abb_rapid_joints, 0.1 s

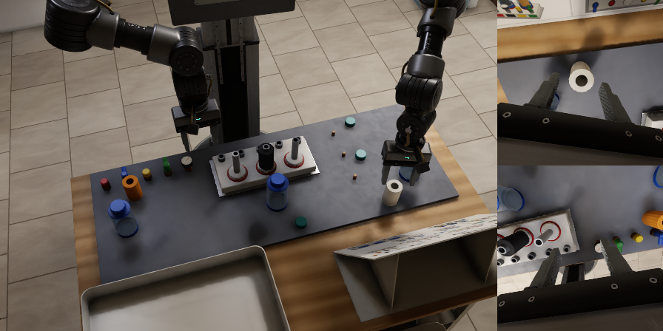R joints 106 20 -114 114 -67 2 -4, 485 -145 205, 8 1 -100, 10 -99 0, 62. L joints 96 34 -126 75 -52 9 -59, 629 354 110, 13 -3 -99, -24 -97 0, 62. Torso joints 851. Base. Camera 1305 -131 1200, -59 8 -81, 16 99 -3
T_ROB_R: MoveAbsJ [106.1,20.0,-114.0,113.5,-67.0,2.1,-4.2], vmax, fine, tool0;
T_ROB_R: g_MoveTo 61.6;
T_ROB_L: MoveAbsJ [95.9,33.7,-126.3,75.0,-51.9,8.9,-59.4], vmax, fine, tool0;
T_ROB_L: g_MoveTo 62.1;
Set_torso [850.6];
Set_base [0.0,0.0,0.0];

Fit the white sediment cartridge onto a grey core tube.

T_ROB_R: MoveAbsJ [107.4,28.5,-116.5,114.6,-67.2,3.5,-12.1], vmax, fine, tool0;
T_ROB_L: MoveAbsJ [95.8,33.7,-126.3,75.0,-51.8,8.8,-59.5], vmax, fine, tool0;
Set_base [0.1,0.0,0.0];
